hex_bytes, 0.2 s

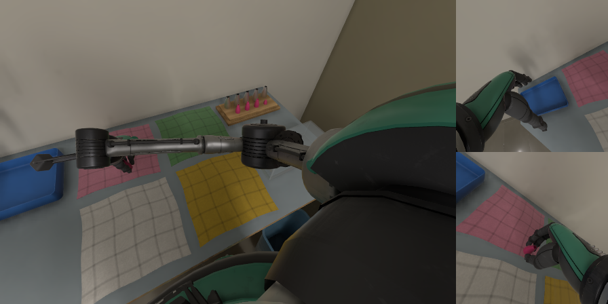R -278 459 305, 1 100 1, -31 0 95, 13, tips 15 33 125, 24 62 126, 6 58 125, -10 43 57, -22 42 52. L -497 212 204, 0 100 0, 58 0 -81, 96, tips 15 12 123, 21 -106 124, 4 -106 125, -13 -107 122, -28 -104 102. Base. Head -36 49. Camera 536, 3 78 62, 100 -4 0

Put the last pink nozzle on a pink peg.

62587D7E780B80A8B8FFE8008008008008008007F97F4803800800800800800800800800800800800800000800800800800800800800800800800800800800800800800800800800800
